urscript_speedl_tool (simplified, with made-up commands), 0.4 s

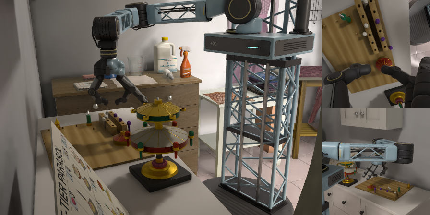R -192 340 1141, 0 100 -1, 100 0 6, 24, tips 0 -25 158, 30 121 160, 0 22 160, -30 124 157. Base. Camera 1283, -1 30 95, 100 2 0

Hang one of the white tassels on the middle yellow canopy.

speedl(in_tool([0.167, -0.084, 0.107, -0.01, 0.01, -0.45]), a=5)
rq_move(216)
set_thumb([0.000, 0.000, 0.000])
set_index([0.000, 0.002, -0.002])
set_middle([0.000, 0.000, 0.000])
set_ring([0.000, 0.000, 0.000])
set_base([0.000, 0.000, 0.000])
